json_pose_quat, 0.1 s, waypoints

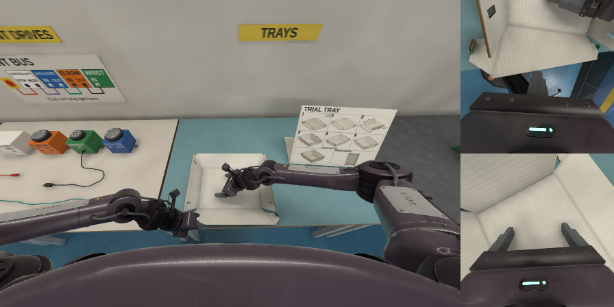R 435 37 18, 25 54 -80, 91 -41 0, 100. L 241 111 69, 0 -53 -85, 0 -85 53, 0. Base. Head 0 54. Camera 122 0 704, 59 0 -81, 0 -100 0
{"right": {"position": [0.435, 0.037, 0.018], "rotation": [0.170, -0.798, -0.515, -0.264], "gripper": 0.100}, "left": {"position": [0.241, 0.111, 0.069], "rotation": [0.278, 0.960, 0.002, 0.001], "gripper": 0.000}, "base": [0.000, 0.000, 0.000], "head": [0.002, 0.942]}

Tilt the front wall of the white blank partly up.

{"right": {"position": [0.432, 0.034, 0.001], "rotation": [0.162, -0.801, -0.518, -0.254]}, "left": {"position": [0.233, 0.120, 0.097], "gripper": 0.040}, "head": [0.005, 0.942]}
